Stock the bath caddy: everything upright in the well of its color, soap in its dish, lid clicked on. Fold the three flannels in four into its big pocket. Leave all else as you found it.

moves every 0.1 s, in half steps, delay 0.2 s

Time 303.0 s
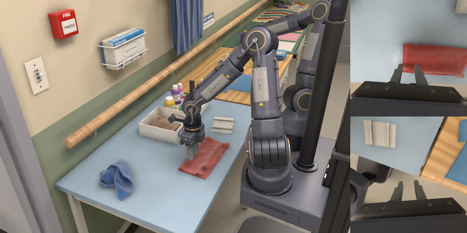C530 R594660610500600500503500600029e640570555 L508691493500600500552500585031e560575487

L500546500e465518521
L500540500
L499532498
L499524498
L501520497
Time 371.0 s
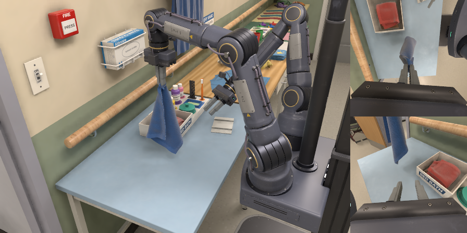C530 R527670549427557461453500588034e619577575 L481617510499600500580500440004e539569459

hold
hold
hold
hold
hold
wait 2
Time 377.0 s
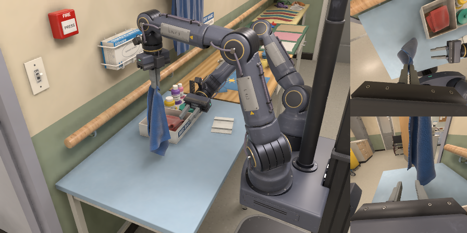C530 R501664524447531421417500555034e589595588 L476617504500600500575500566004e542569464

L498498494502472499500
L497498493500474500500
L498498494500476500500
L500500496500480500500
L500500496500482500500
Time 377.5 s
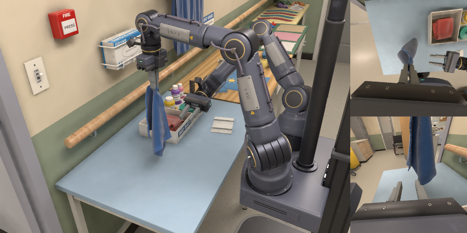C530 R501664524447531421417500556034e589595588 L474617503500600500557500582004e542569465

L500498496500486500500
L501498497500490500500
L501498497500494500500
L502498499500496500500
hold
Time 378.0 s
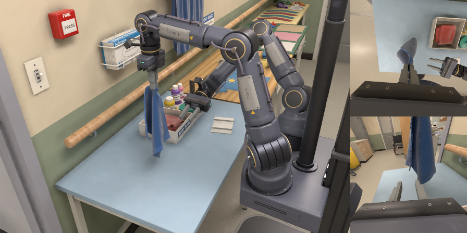C530 R501664524447531421417500556034e589595588 L474617502500600500546500589004e542570465

hold
hold
hold
hold
hold
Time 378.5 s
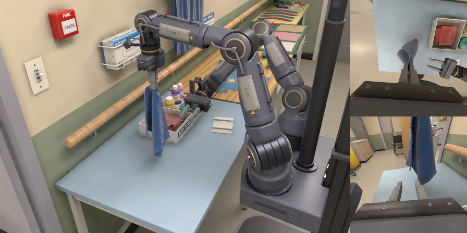C530 R501664524447531421417500556034e589595588 L474617502500600500545500589004e542570465

hold
hold
hold
hold
hold
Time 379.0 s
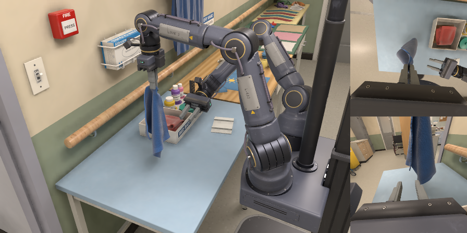C530 R501664524447531421417500556034e589595588 L474617502500600500545500589004e542570465

hold
hold
hold
hold
hold
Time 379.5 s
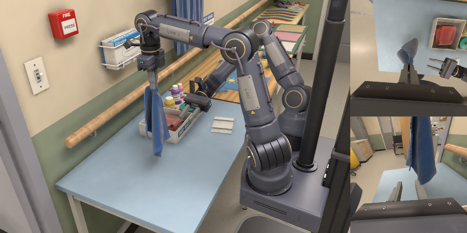C530 R501664524447531421417500556034e589595588 L474617502500600500545500589004e542570465

hold
hold
hold
hold
hold
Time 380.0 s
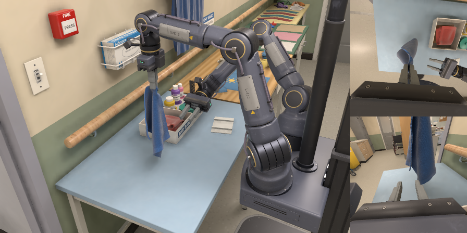C530 R501664524447531421417500556034e589595588 L474617502500600500545500589004e542570465

hold
hold
hold
hold
hold
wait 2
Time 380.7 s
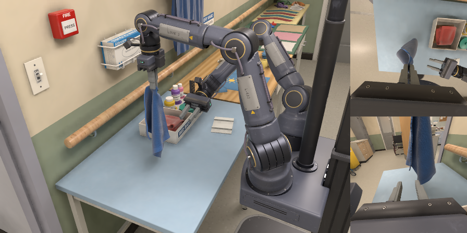C530 R501664524447531421417500556034e589595588 L474617502500600500545500589004e542570465

hold
hold
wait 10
R498500494
R493502488498502501500
R484502476
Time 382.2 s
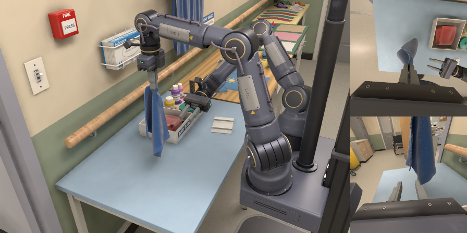C530 R501664524447531421417500556034e589595588 L474617502500600500545500589004e542570465

R479504470497502503500
R473506461497504503500
R471508456495506504497
R468508455
R469508456496504502500e460530497
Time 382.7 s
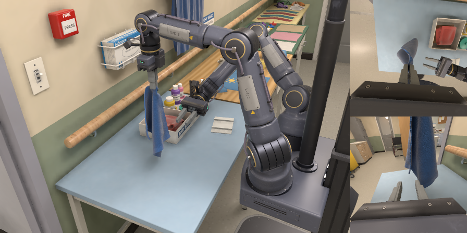C530 R496666517445528421418500558034e582601590 L474617502500600500545500589004e542570465

R472506458496504502500e463528494
R476504462
R478502468499502503500 L504498498
R479500470
R482502471
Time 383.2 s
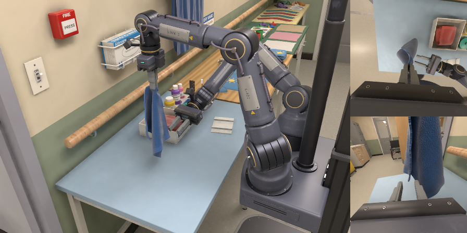C530 R488668506442525422420500560031e573608588 L474617502500600500545500589004e542570465

R482500473
R483500475
R486500476
R490500480
R493500488
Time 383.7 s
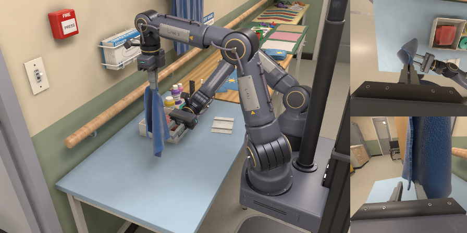C530 R483668499442524422420500560031e567611586 L474617502500600500545500589004e543570465

R497498493
hold
hold
hold
R502498499500500500469
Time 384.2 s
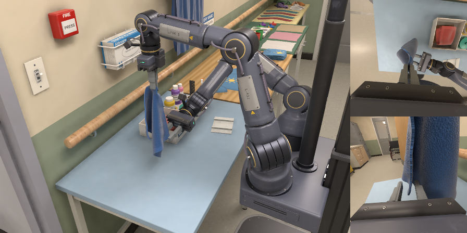C530 R481668497442524422420500560031e566612585 L474617502500600500545500589004e543570465

hold
hold
hold
hold
hold
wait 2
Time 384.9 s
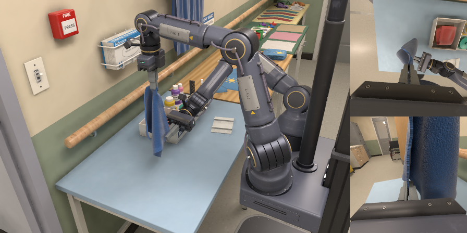C530 R481668497442524422420500560003e566612585 L474617502500600500545500589004e543570465

hold
hold
hold
hold
hold
hold
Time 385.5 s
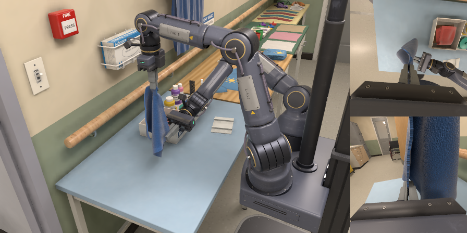C530 R481668497442524422420500560003e566612585 L474617502500600500545500589004e543570465

hold
R502498499502500499500 L502498499500496500500
R503496501 L501498497500492500500
R504494505505500496500 L500500496500488500500
R506492508507498495500 L500500494501484502500
R506488508508498494500 L497498493501478502500
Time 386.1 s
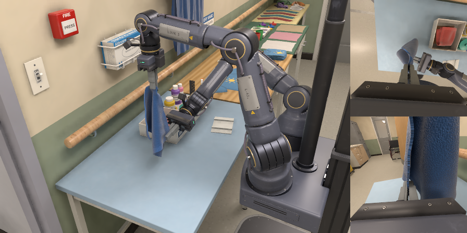C530 R481668497442526423420500560003e567610584 L474617502501600500541500591004e543570465

R505486511510498494500 L497498493500474500500
R506484515511500491500 L497498493500470500500
R507482517513500490500 L496498491500466500500
R509482516513498490500 L495498489500466500500
R509480516513498490500 L495500489500466500500e502502514
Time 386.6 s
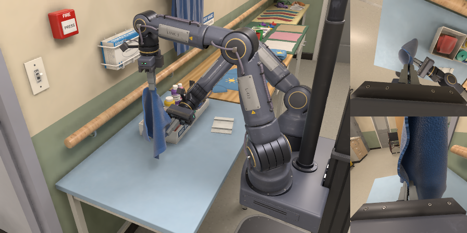C530 R482665501445537425420500559003e570597576 L473617500500600500519500598004e543570466

R508482519513498490500 L496500491500464500500
R508480519513498490500 L496498491500464500500
R509482516513498490500 L496498491500466500500
R509482516515498489500 L495498489500466500500
R508482519515498489500 L495498489500466500500
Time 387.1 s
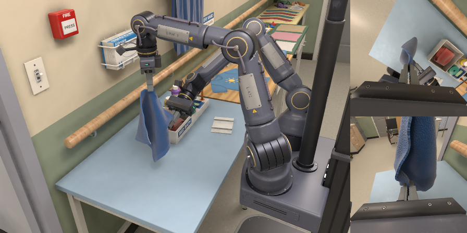C530 R484660506450551430418500558003e575585566 L471617498500600500488500599004e543570468

R508480519513498490500 L495500489500466500500
R507482517514500492500 L496502491500464500500
R507484517514500492500 L496502491498464501500
R508484514513498490500 L496504491499466503500
R506484515513498490500 L496506491501466502500
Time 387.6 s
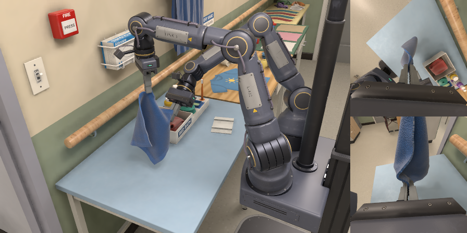C530 R486656510455563437418500557003e579579557 L469618495500600500458500591004e543571470

R505488513513498490500 L496508491500464500500
R503488514514498492500 L494508490500464500500
R503488514514496492500 L494510492500466500500
R505488513514496492500 L496510491500464500500e500506515
R505488511513498490500 L496512491500464500500e501506517
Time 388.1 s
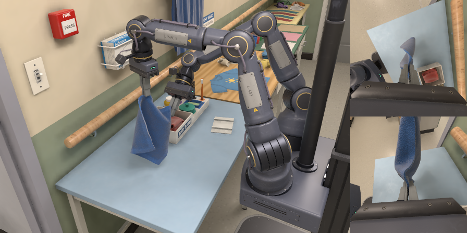C530 R486652514462574444417500556003e580576551 L467620493500600500432500574004e542571471

R503488512513498490500 L496510491500464500500e499506513
R503488514514498492500 L496510491500466500500e498506512
R505488513514498492500 L496512491500466500500e496506512
R505486513514498492500 L496512491501464502500e496506512
R505488513513498490500 L496510491501464502500
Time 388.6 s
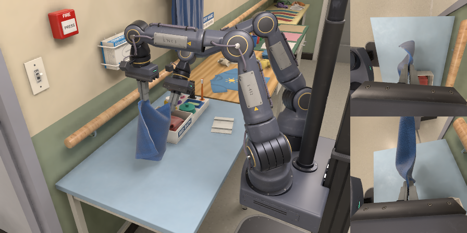C530 R487649518469583453416500554003e580575546 L466623491500600500413500549004e542573475

R503488514513498490500 L496510491500464500500
R503488512514498492500 L494512492500466500500
R503490512514498492500 L494514492500464500500
R504492509512498493500 L497512493500466500500
R504492509512498493500 L497512493500466500500
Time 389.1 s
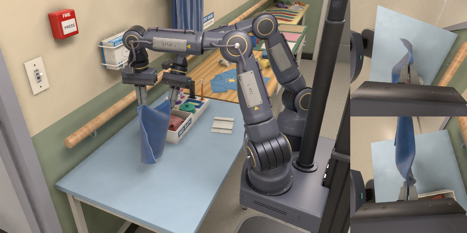C530 R487647521477590463415500553003e578576542 L464627489500600500402500520004e542574477

R501492508514498492500 L497514493500466500500
R500494506514500492500 L497516493500466500500
R502496506511500491500 L498518494500466500500
R502496506511500491500 L497518493500464500500
R501496508512500493500 L498516494501466502500
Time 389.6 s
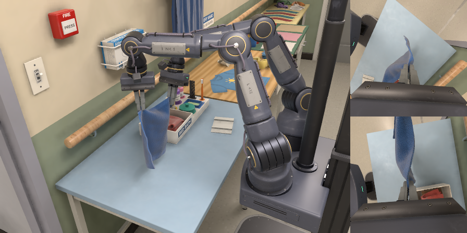C530 R487645523484595474415500553003e575577538 L463631487500600500401500490004e541576480

R500496506514498492500 L498516494500466500500
R502494506514498492500 L498516494500466500500e495514524
R500494506514500492500 L497518493500464500500
R500494506512500493500 L498518494498466501500
R502496506512500493500 L498516494498466501500
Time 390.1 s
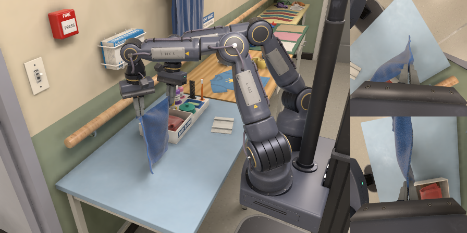C530 R487644525491599485415500553003e571579534 L461636485500600500408500460004e540578485

R502496506512500493500 L498516494500466500500
R500494506512500493500 L498516494501466502500
R500496506510498494500 L498516494500470500500
R502496506508498494500 L498512496500474500500
R503496503507500495500 L500510496500478500500
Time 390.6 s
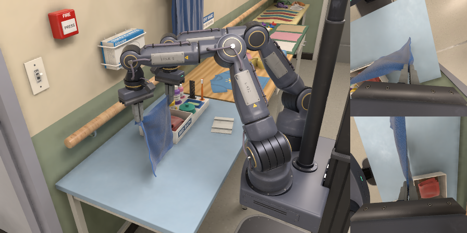C530 R487643527497600496415500553003e567582530 L460641484500600500424500435004e539581489

R503496503506500498500 L500506496500484500500
L501504497500488500500
R501498502502500499500 L501502497
hold
hold
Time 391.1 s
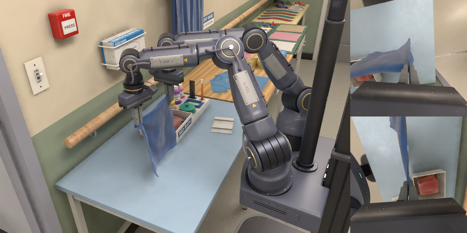C530 R487643527500600500415500553003e565583529 L460643484500600501433501426004e538582490

hold
hold
R504498500
hold
hold
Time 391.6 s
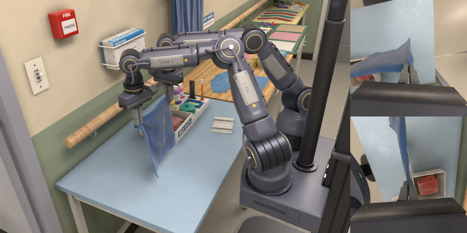C530 R486643527500600500415500553003e565583529 L459643483500600501433501426004e538582490

hold
hold
hold
hold
L502498499498498501500
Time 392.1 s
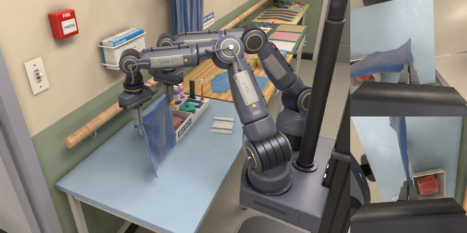C530 R487643527500600500415500553003e565583529 L459643483500600501433501426004e538582490

hold
hold
hold
hold
L502500499502500504500
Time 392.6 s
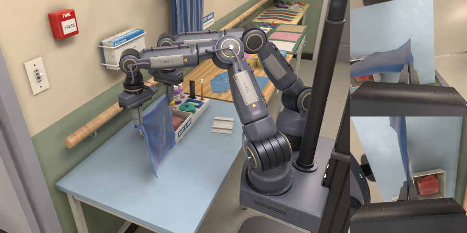C530 R487643527500600500415500553003e565583529 L459643483500600500433500425004e538582490

R503500501 L502500499503500507500
L502500499504500509500
R503502501501498502500 L502502499507500512500
R503504501 L500504500509500518500
R504502500502500504500 L500504500511500521500
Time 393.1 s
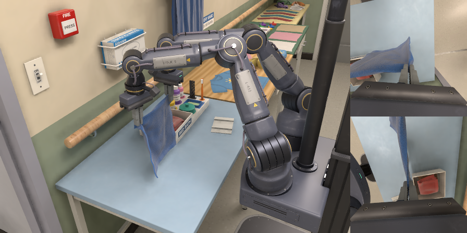C530 R486644527500600500415500553003e565583529 L459644484494600504433499426004e541580489

R503502501502500504500 L500504500512500523500
R503504501502500504500 L502506499515500526500
R502506504502500504500 L500506500516500528500
R503504503502500504500 L499506498516500528500e537482480
R503504503502500504500 L500504500516500528500
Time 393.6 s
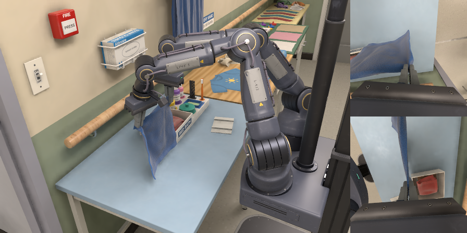C530 R486645527497600502415497553003e566582528 L459645484474595516433494426004e551575484

R502504504502500504500 L500504500516500528500
R502504504502500504500 L500502500515500526500
R501504502502500504500 L499502498513500527500
R503504501503500503500e504498490 L502502499513500527500
R503502501 L502502499512500523500
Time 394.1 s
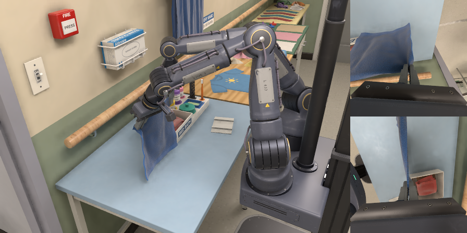C530 R486647527495600503415494553003e568581528 L458647484453583530434489425004e559569475

R503502501502498504500 L501502497510500520500
R502502504 L502502499509500516500
L502500499505500511500
R503500501 L502498499503500507500
hold
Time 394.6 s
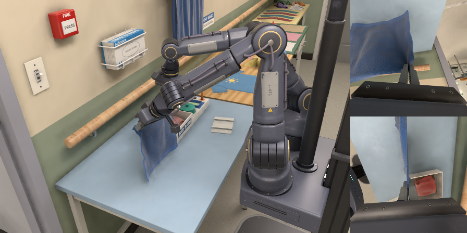C530 R486648527493600504415492552003e568581527 L459648484441572537436486425004e561565460

L502498499
hold
hold
hold
hold
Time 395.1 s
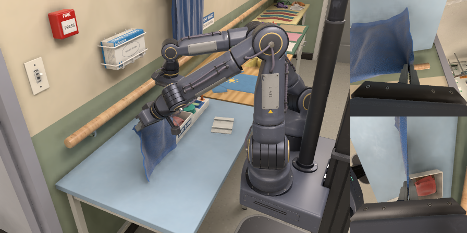C530 R486648527493600504415492552003e568581527 L459648484440570538436486425004e560565458

hold
hold
hold
hold
hold
hold
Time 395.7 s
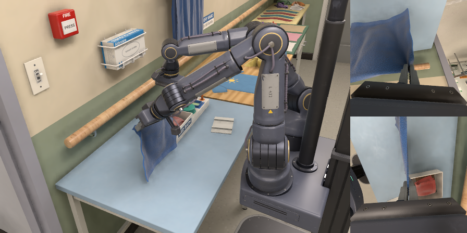C530 R486648527493600504415492552003e568581527 L459648484440570538436486425004e560565458

R503500503 L500500500
R503502501 L499502503
R503504501 L493504505
R503508501 L492506506
R503510501501500502500 L488510507
R504512500 L487510510
R506514500 L487512510498498501500
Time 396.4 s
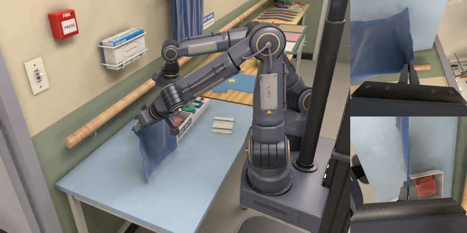C530 R486649527493600504415492552003e568581527 L457649485440571538436486425004e557565458

R506514500502502499500 L490512506
R510514498 L497514503
R513516495501500502500 L504514498497500499500
R519516492 L512516493497500497500
R522516491501500502500 L517516489497498497500
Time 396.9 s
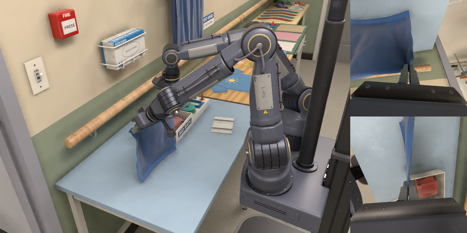C530 R487653527493600505416492553003e569581526 L455653487440571537436486425004e553566459

R525516488503500501500 L522518485497498497500
R527518487 L525518483496498495500
R531520485501500502500 L531520481495500493500
R533522485502500504500 L537520479494500492500
R537522480 L540522475492498490500
